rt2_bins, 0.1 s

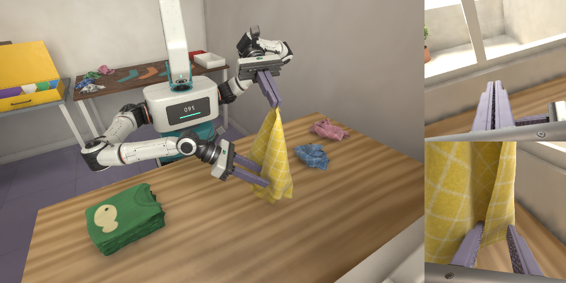R 597 81 970, 48 74 -47, 84 -54 1, 42. L 560 121 1203, 90 -23 -37, -24 -97 0, 2. Base. Camera 960 -233 1450, -75 31 -59, 42 91 -6

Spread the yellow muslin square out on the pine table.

0 128 128 125 128 128 128 172 128 128 128 128 128 128 255 128 128 128
